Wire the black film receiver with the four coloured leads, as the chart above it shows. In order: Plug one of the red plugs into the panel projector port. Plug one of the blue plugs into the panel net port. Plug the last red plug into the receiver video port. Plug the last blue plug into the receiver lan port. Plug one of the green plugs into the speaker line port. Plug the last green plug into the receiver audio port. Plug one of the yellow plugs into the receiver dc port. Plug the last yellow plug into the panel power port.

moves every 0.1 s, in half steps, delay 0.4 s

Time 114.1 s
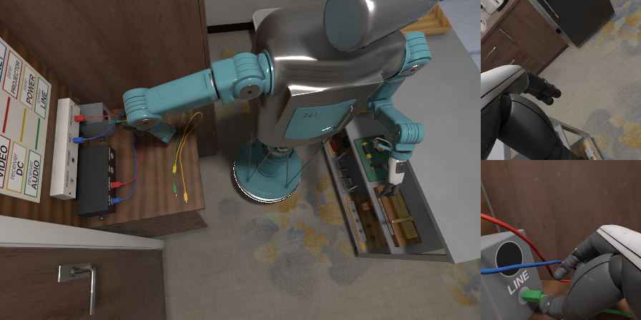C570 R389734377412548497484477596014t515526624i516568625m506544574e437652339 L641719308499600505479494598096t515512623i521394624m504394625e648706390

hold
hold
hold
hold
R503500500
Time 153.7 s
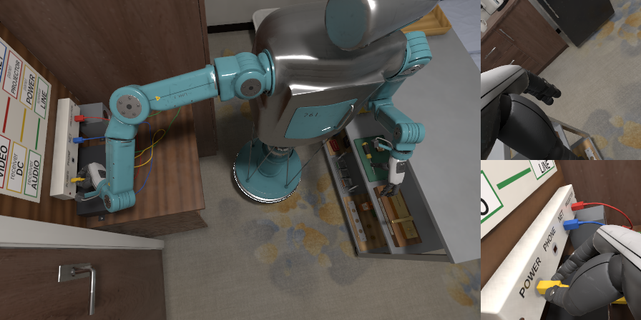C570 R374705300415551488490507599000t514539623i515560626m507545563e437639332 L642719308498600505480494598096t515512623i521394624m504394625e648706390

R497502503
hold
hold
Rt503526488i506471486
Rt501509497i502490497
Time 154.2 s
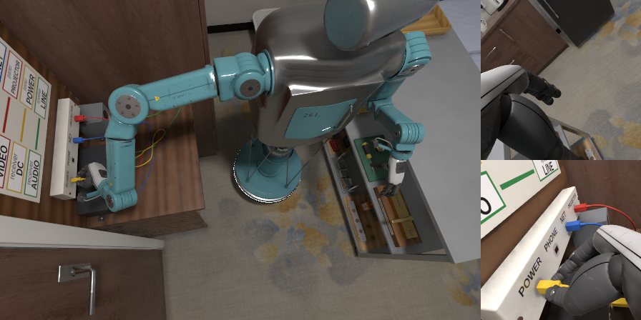C570 R374705300415550487487503599000t515538623i516559626m507545563e437638332 L641719308499600505479494598096t515512623i521394624m504394625e648706390

Rt500499500i500501500
Rt500499500i500501500
Rt500499500i499502500
Rt500498500
Rt500495500i499505499m500500502
Rt501488500i500509499m500498504
Rt501484500i500513499m500499507
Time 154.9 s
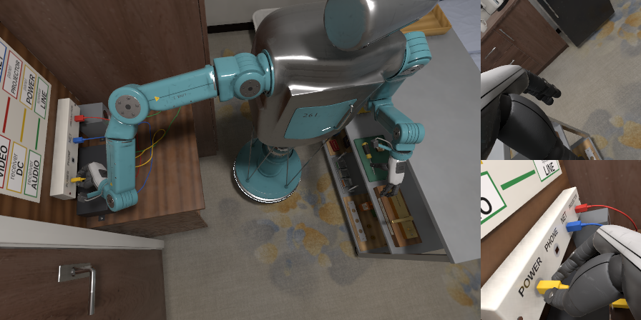C570 R374705300415550487487503599002t514536624i515562626m507545563e437638332 L641719308499600506479494598096t515512623i521394624m504394625e648706390

Rt500486501i500511500m500500504
Rm500500506
Rt500496500m500500505
hold
hold
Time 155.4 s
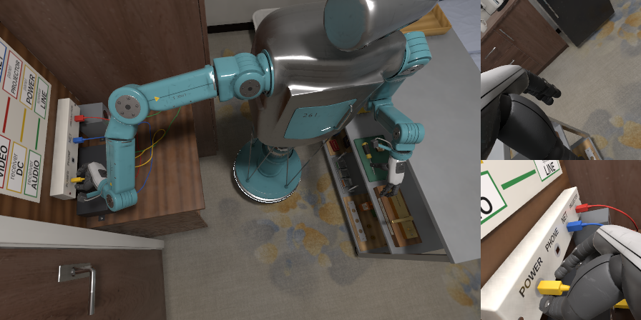C570 R374705300415550487487503599025t515519624i515575625m507543569e437638332 L641719308499600506479494598096t515512623i521394624m504394625e648706390

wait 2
R501498501
R514488502
R530474505
R553464512
R571458520e496450523
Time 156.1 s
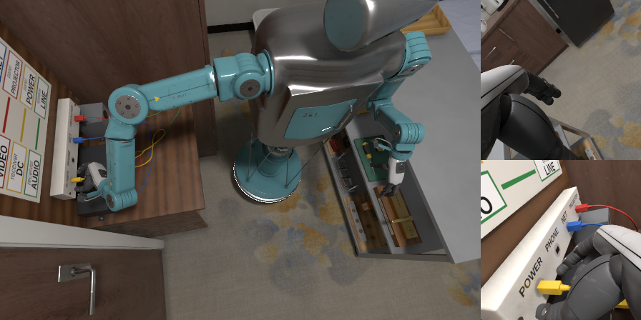C570 R374705300415550487487503599028t515517624i515576626m507543574e437638332 L641719308499600506479494598096t515512623i521394624m504394625e648706390

R582464525
R585472527
R587478529
R587480529
R588480530
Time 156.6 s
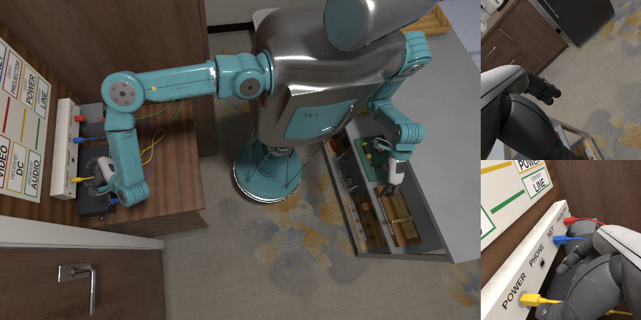C570 R389696304415550486486503599028t515517624i515576626m507543574e436627337 L641719308499600506479494598096t515512623i521394624m504394625e648706390

R587480529
R577482525
R567486521e501498496
R551490515e505494486
R536492510e503492487
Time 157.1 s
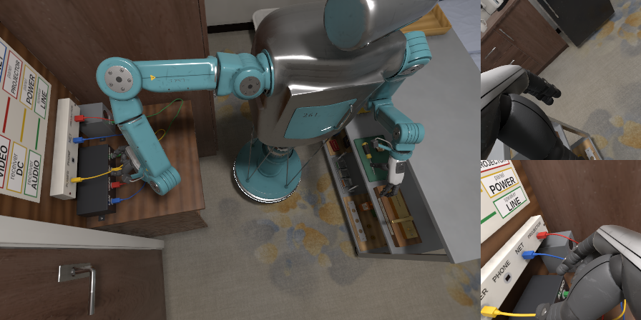C570 R412690312415550486486503599028t515517624i515576626m507543574e436621339 L641719308499600506479494598096t515512623i521394624m504394625e648706390

R519496506
hold
hold
hold
hold
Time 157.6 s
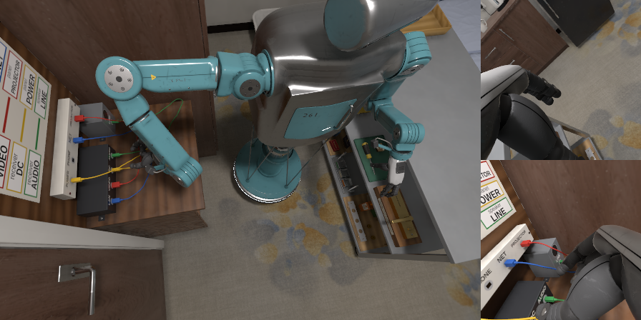C570 R424688316414550487486503599028t515517624i515576626m507543574e437620337 L641719308499600505479494598096t515512623i521394624m504394625e648706390

hold
hold
hold
hold
hold
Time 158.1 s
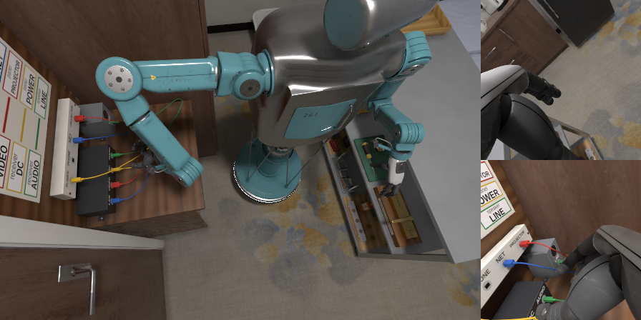C570 R423688315414550487487503599028t515517624i515576626m507543574e437620337 L641719308499600506479494598096t515512623i521394624m504394625e648706390

hold
hold
hold
hold
hold
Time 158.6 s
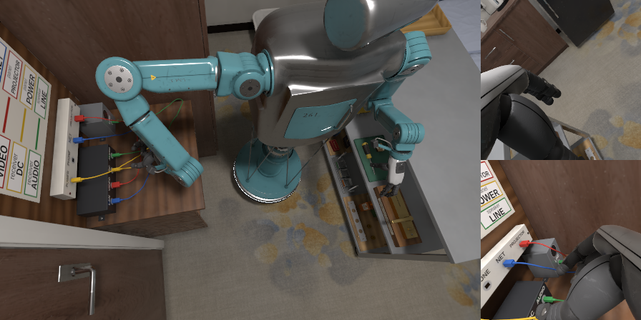C570 R423688315414550487487503599028t515517624i515576626m507543574e437620337 L641719308499600506479494598096t515512623i521394624m504394625e648706390

done
